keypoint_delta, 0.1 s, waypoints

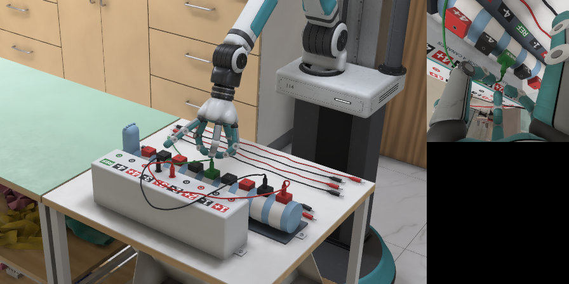R 1 869 1574, -19 90 -38, 65 -18 -74, 23, tips 0 -19 133, 112 -37 129, 12 15 132, -11 16 132, -113 -37 129. Base. Camera 1006, 1 46 89, 100 -1 0

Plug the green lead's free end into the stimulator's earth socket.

R500490501503498495497500502t500500500i501501500m500500500r500499500l500500500 B500500500
